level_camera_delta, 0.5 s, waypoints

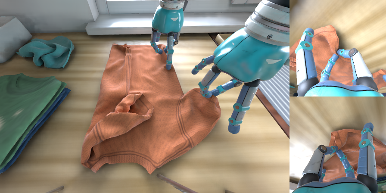R 147 191 135, -6 100 -2, -98 -7 -18, 0, tips 0 -7 121, 81 0 120, 0 4 119, -75 0 122. L 61 213 332, -2 100 3, 99 2 17, 0, tips 0 8 121, 76 0 122, 0 -5 119, -76 0 122. Base. Head 0 56. Camera 239, 0 83 56, 100 0 0

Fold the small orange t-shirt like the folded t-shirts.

R482470499498499501500t500512492i505500497m500484488r499500500 L492489500t500488492i501500500m500516489r500500500
